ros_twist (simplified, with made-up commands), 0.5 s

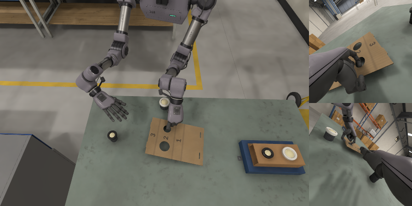R 645 -86 948, 13 32 -94, 33 88 34, 29, tips 55 104 74, 30 141 100, 5 153 102, -20 145 98, -44 120 89. L 607 202 920, 3 -11 -99, -95 -30 0, 13, tips 15 -27 108, 23 -66 110, 5 -45 63, -12 -43 57, -28 -40 51. Base. Camera 1045 270 1777, -52 -18 -83, -32 95 0

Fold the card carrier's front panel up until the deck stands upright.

right_twist: {linear: {x: 0.008, y: 0.091, z: -0.132}, angular: {x: -0.10, y: 0.05, z: 0.12}}
right_gripper: {position: 0.029}
right_thumb: {thumb_x: 0.000, thumb_y: 0.000, thumb_z: 0.000}
right_index: {index_x: 0.000, index_y: 0.001, index_z: -0.003}
right_middle: {middle_x: 0.000, middle_y: 0.000, middle_z: 0.000}
right_ring: {ring_x: 0.000, ring_y: 0.000, ring_z: 0.000}
right_little: {little_x: 0.000, little_y: 0.000, little_z: 0.000}
left_twist: {linear: {x: -0.005, y: -0.030, z: 0.000}, angular: {x: -0.01, y: 0.00, z: -0.43}}
left_gripper: {position: 0.000}
left_thumb: {thumb_x: 0.000, thumb_y: 0.000, thumb_z: 0.000}
left_index: {index_x: 0.000, index_y: 0.000, index_z: 0.000}
left_middle: {middle_x: 0.000, middle_y: 0.000, middle_z: 0.000}
left_ring: {ring_x: 0.000, ring_y: 0.000, ring_z: 0.000}
left_little: {little_x: 0.000, little_y: 0.000, little_z: 0.000}
cmd_vel: {linear: {x: 0.000, y: 0.000}, angular: {z: 0.000}}
